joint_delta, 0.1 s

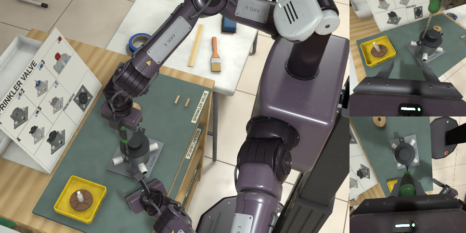R joints 115 -16 -122 69 -62 35 93, 491 116 255, 0 -1 -100, -99 11 0, 29. L joints -27 76 -17 125 -7 -15 -124, 423 218 130, 63 -43 -65, -57 -82 0, 76. Torso joints 818. Base. Camera 91 801 1434, 19 -55 -81, -94 -35 1

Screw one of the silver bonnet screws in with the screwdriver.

R507497483507523509325471 L502497498499499500498500 B500500500
